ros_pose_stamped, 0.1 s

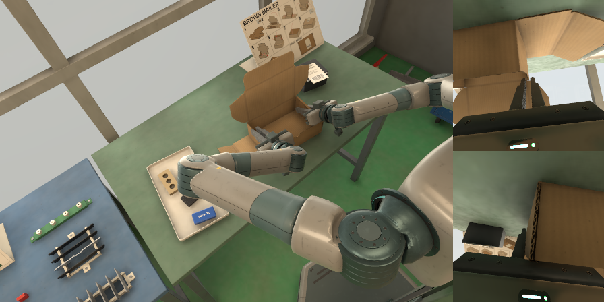R 689 -149 883, 82 0 -57, 1 100 0, 13. L 658 99 945, 92 -4 -40, 3 100 -2, 12. Base. Camera 21 477 1869, 55 -21 -81, -51 -85 -13
right_pose: {position: {x: 0.6891, y: -0.1487, z: 0.8828}, orientation: {x: 0.004, y: 0.885, z: -0.001, w: 0.465}}
right_gripper: {position: 0.0126}
left_pose: {position: {x: 0.6576, y: 0.0986, z: 0.9451}, orientation: {x: 0.008, y: 0.837, z: -0.017, w: 0.547}}
left_gripper: {position: 0.0119}
base: {forward: 0.0000, left: 0.0000, turn_left: 0.000}

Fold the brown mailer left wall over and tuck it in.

right_pose: {position: {x: 0.6902, y: -0.1491, z: 0.8801}, orientation: {x: 0.005, y: 0.879, z: -0.003, w: 0.476}}
left_pose: {position: {x: 0.6563, y: 0.1665, z: 0.9509}, orientation: {x: -0.010, y: 0.881, z: -0.063, w: 0.469}}
left_gripper: {position: 0.0149}
base: {forward: -0.0001, left: -0.0001, turn_left: -0.001}
